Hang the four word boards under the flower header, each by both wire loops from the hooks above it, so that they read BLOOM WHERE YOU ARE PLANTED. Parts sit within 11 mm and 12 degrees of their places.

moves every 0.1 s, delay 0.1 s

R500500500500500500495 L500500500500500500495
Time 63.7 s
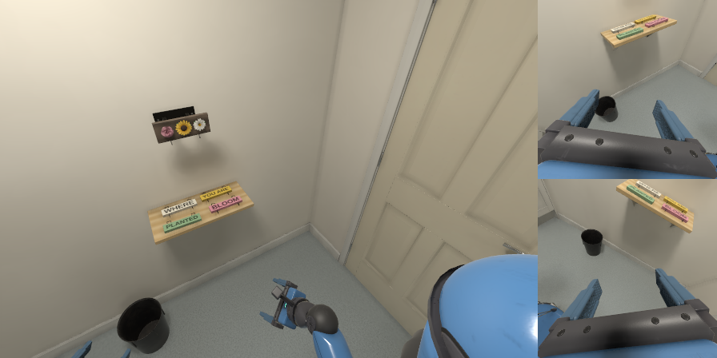C537 R499694341447563556540461583094e550659230 L389693305495551586596526490094e456663208 E477537

R501500502500497498500 L504499501498505503500
R502501506500492494489 L509498503495512507489
R503501509500487491500 L513498505492518511500
R504501510499484489485 L515498504490521513492
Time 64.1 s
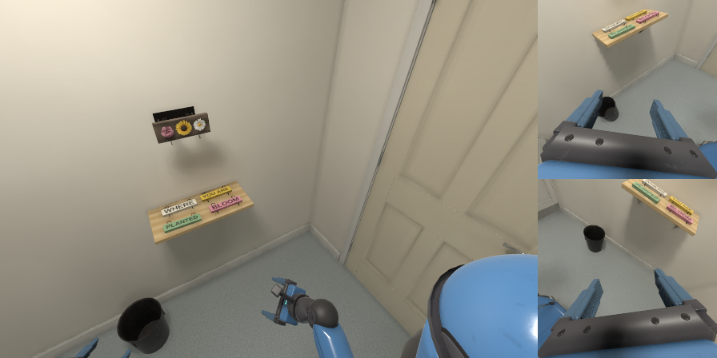C537 R500694343446568550527458587083e548661236 L392693306503557582590534473083e454663210 E477537

R506499510499482489500 L516497501489523514500
R509496510500481489493 L516497498489524514494
R512494508500480490500 L514497496489524513500
R513492507500480491495 L512495494490523512495
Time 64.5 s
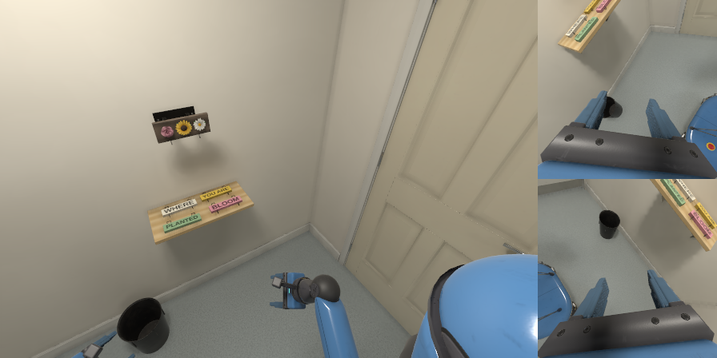C537 R504693347445577534494456590068e544663249 L399692305516572568566543438069e448664213 E477537

R513491505500481492500 L509495493491520511500
R513492504500484493500 L507496493492517509500
R509494503500489496500 L504497495494512506500
R504497501
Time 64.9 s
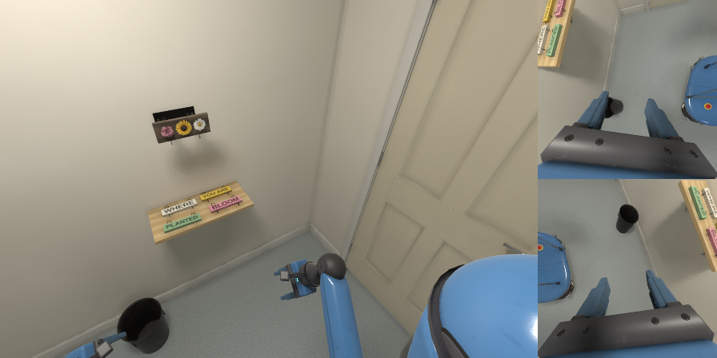C537 R509690349446581522471457586063e543664258 L402690303521581555543543420064e445664216 E477537

hold
hold
hold
hold
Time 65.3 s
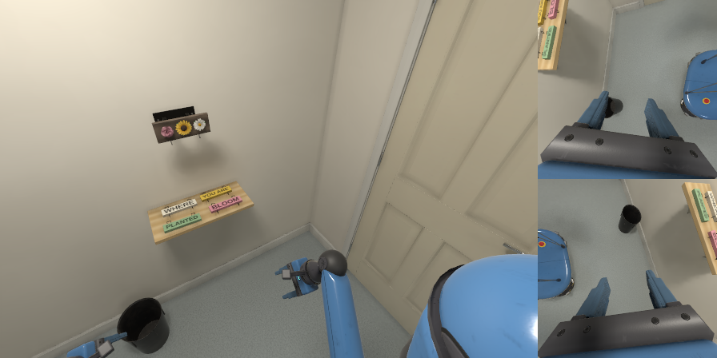C537 R509690349446582521469458585063e543664260 L402690303522582553541542419064e444664217 E477537

R500501500
R500506500e500506500 L501505500e500506500
R500514500e500515501 L501514500e500515500
R500519500e500521501 L500520500e500521500
R500519500e500521501 L499520500e499521501
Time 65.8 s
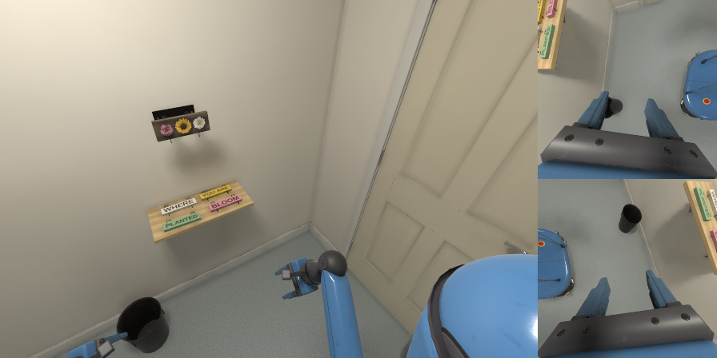C537 R509690349446582521469458585063e543665260 L402690303522582553541542419064e444665217 E477537

R500516500e500517501 L500516500e499517501
R500508500e500509501 L500508500e500509500
hold
hold
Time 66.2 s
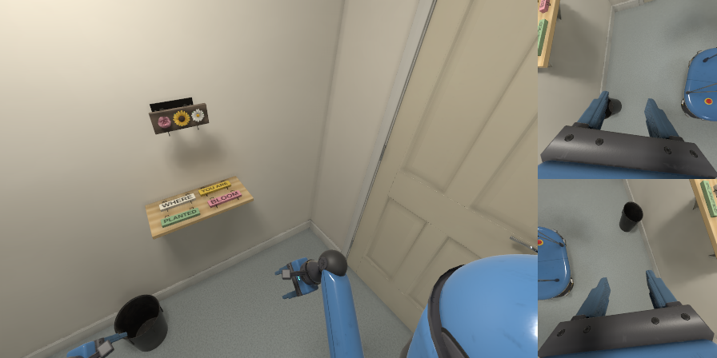C537 R509689349446582521469458585063e543664260 L402689302522582553541542419064e444664217 E477537

hold
hold
hold
B501500500
B504499500
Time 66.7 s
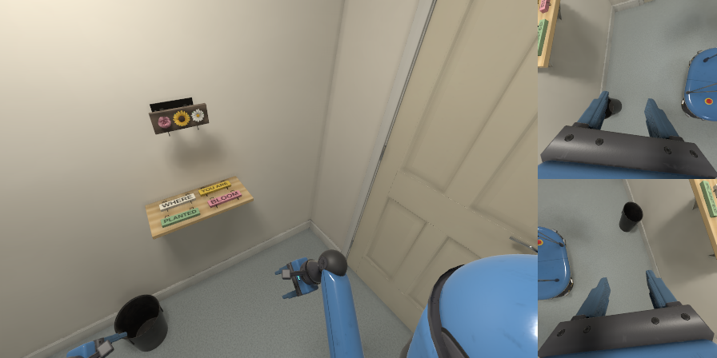C537 R509689349446582521469458585063e543664260 L402690303522582553541542419064e444664217 E477537

B507498501
B509497501
B512496501
B515495502
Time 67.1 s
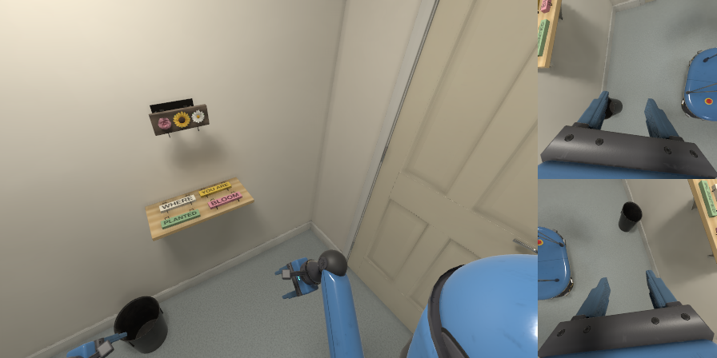C537 R509689349446582521469458585063e543664260 L402690303522582553541542419064e444664217 E477537

B518494503
B521494502
B524493502
B526492503
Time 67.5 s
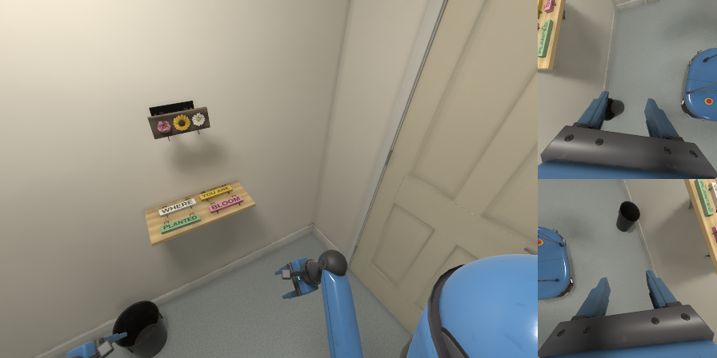C537 R509689349446582521469458585063e543664259 L402689303521582553541542419064e444664216 E477537

B528491504
B530491503
B532490503
B534490504
